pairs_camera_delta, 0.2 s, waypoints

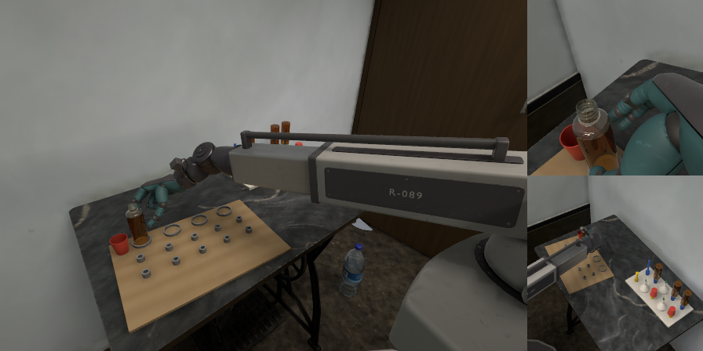R -311 108 676, -35 92 -20, -87 -24 42, 50, tips 15 15 122, 23 79 123, 7 80 122, -8 31 78, -18 32 70. Base. Camera 499, 1 -88 -48

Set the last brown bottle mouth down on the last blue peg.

position x=-5 y=+24 z=+3 rotation rx=+0.1 ry=+0.1 rz=+0.0 grip=-4 thumb thumb_x=+1 thumb_y=+2 thumb_z=+0 index index_x=+0 index_y=-1 index_z=+0 middle middle_x=+0 middle_y=-1 middle_z=+0 ring ring_x=+0 ring_y=+0 ring_z=-2 little little_x=+0 little_y=+0 little_z=+1 | base forward=+0 left=+0 turn_left=+0.0
